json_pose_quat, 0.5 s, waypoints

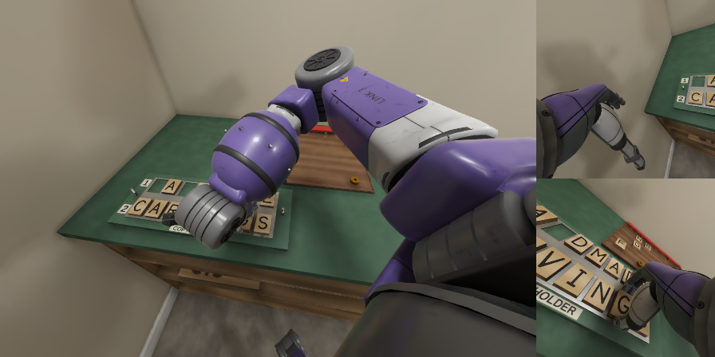R 378 -157 39, -2 -5 -100, 63 -78 3, 49, tips 15 14 124, 23 78 125, 6 78 125, -10 43 56. L 525 251 247, 0 0 -100, -100 0 0, 96, tips 15 12 123, 21 -106 124, 4 -106 125, -13 -107 122. Base. Head -40 47. Camera 152 -51 448, 52 -44 -73, -64 -76 0
{"right": {"position": [0.378, -0.157, 0.039], "rotation": [0.022, 0.942, 0.334, -0.018], "gripper": 0.049, "thumb": [0.015, 0.014, 0.124], "index": [0.023, 0.078, 0.125], "middle": [0.006, 0.078, 0.125], "ring": [-0.010, 0.043, 0.056]}, "left": {"position": [0.525, 0.251, 0.247], "rotation": [0.001, 0.707, -0.707, -0.001], "gripper": 0.096, "thumb": [0.015, 0.012, 0.123], "index": [0.021, -0.106, 0.124], "middle": [0.004, -0.106, 0.125], "ring": [-0.013, -0.107, 0.122]}, "base": [0.000, 0.000, 0.000], "head": [-0.701, 0.822]}

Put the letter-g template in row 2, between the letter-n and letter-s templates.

{"right": {"position": [0.377, -0.155, 0.037], "rotation": [0.004, 0.942, 0.334, -0.006], "gripper": 0.034, "thumb": [0.016, 0.035, 0.120], "index": [0.022, 0.066, 0.123], "middle": [0.006, 0.068, 0.123]}}
